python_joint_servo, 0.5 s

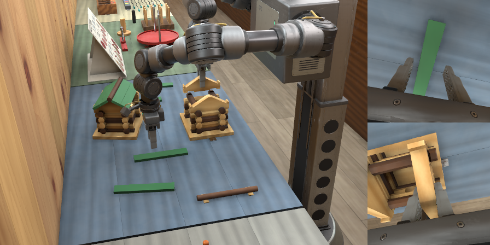R joints 110 6 -105 128 -68 8 31, 364 -58 158, 0 0 -100, 0 -100 0, 21. L joints 99 15 -121 80 -63 14 -24, 593 173 70, 0 0 -100, 1 -100 0, 52. Torso joints 739. Base. Camera 699 1429 838, -15 -86 -49, -98 19 -4
right.servo_j([1.921, 0.099, -1.838, 2.234, -1.180, 0.137, 0.540])
right.gripper.move(0.021)
left.servo_j([1.731, 0.259, -2.116, 1.388, -1.098, 0.238, -0.418])
left.gripper.move(0.052)
torso.move(0.739)
base.move(0.000, 0.000, 0.000)

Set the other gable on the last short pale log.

right.servo_j([1.859, 0.084, -1.877, 2.220, -1.179, 0.064, 0.529])
right.gripper.move(0.000)
left.servo_j([1.632, 0.282, -2.121, 1.452, -1.043, 0.116, -0.376])
